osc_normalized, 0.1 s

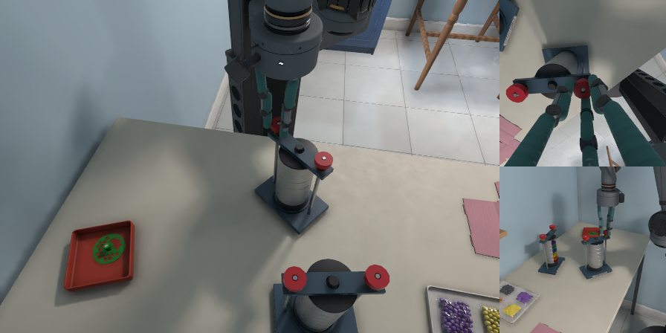R 343 -277 225, 0 0 -100, -69 -72 0, 29. Base. Camera 668 -539 657, -50 30 -81, 54 84 -2

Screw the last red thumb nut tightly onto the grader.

[0.003, 0.001, 0.000, -0.003, -0.001, -0.214, 0.69, 0.000, 0.000, 0.000]
